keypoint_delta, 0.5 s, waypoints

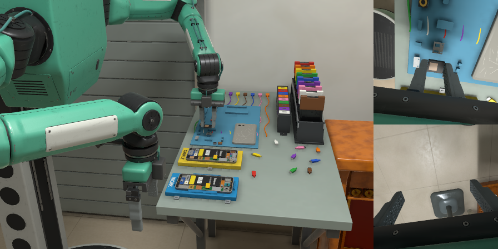R -101 517 733, 0 100 0, 18 0 98, 110. L 55 606 1339, 0 100 1, 98 1 -18, 27. Base. Camera 666, -1 41 91, 100 3 0

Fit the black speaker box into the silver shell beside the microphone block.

R500500499500501500500500500 L450497303495500500504500498 B500500500
